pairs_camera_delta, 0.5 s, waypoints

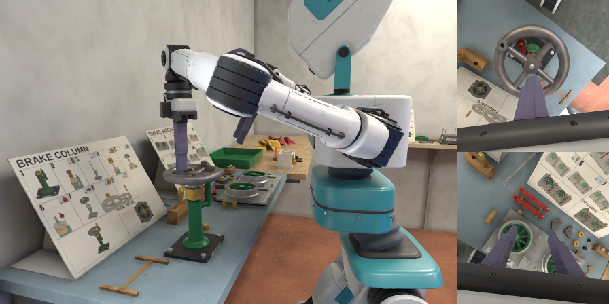R 39 -55 1192, -40 88 27, -14 -35 93, 60. L -117 35 786, 1 98 18, 42 16 -89, 0. Camera 1219, -1 -98 -18

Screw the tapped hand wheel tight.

R: position x=+0 y=+0 z=+0 | L: position x=+16 y=-14 z=+3 rotation rx=+0.0 ry=+2.2 rz=+0.6 grip=+60
